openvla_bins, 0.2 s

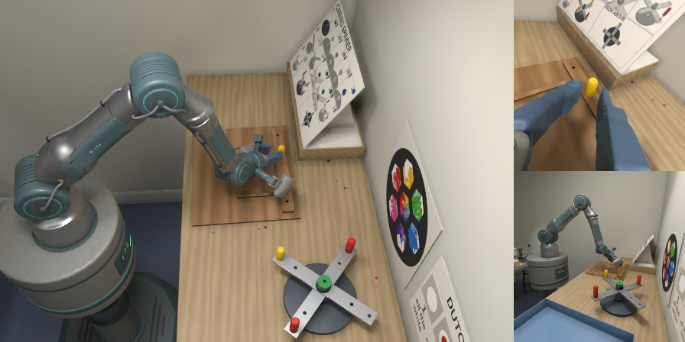R 64 -50 1510, 52 -18 83, 78 51 -37, 30. Base. Camera 1260, 0 -60 -80

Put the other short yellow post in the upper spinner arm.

131 126 140 128 127 127 86 128 128 128
